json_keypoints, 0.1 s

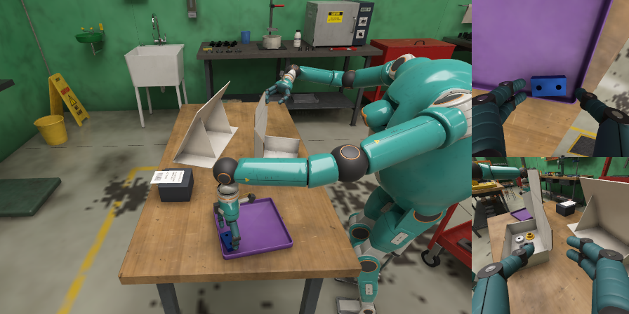R 550 -244 1012, 29 89 -36, 95 -31 0, 50, tips 0 -34 145, 12 33 146, -12 33 147. L 583 462 849, -1 0 -100, -56 83 0, 76, tips 0 47 146, 12 -46 146, -12 -46 147. Base. Camera 415 1014 1495, 21 -81 -54, -97 -24 -2
{"right": {"points": [515.3, -350.5, 1055.6, 516.6, -233.1, 1012.5, 583.2, -254.9, 1012.2], "thumb": [0.0, -33.9, 145.4], "index": [11.5, 33.3, 146.2], "middle": [-11.5, 33.2, 146.6]}, "left": {"points": [583.8, 462.2, 968.9, 555.9, 502.1, 849.0, 610.2, 422.5, 848.7], "thumb": [0.0, 47.5, 145.6], "index": [11.5, -46.0, 146.4], "middle": [-11.5, -46.1, 146.7]}, "base": [0.0, 0.0, 0.000]}

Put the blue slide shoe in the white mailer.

{"right": {"thumb": [0.0, -34.2, 145.4], "index": [11.5, 33.7, 146.1], "middle": [-11.5, 32.9, 146.6]}, "left": {"points": [583.8, 462.1, 965.2, 555.7, 502.3, 845.4, 610.4, 422.1, 844.9], "thumb": [0.0, 47.8, 145.6], "index": [11.5, -46.4, 146.4], "middle": [-11.5, -46.5, 146.7]}, "base": [-0.1, -0.1, 0.000]}
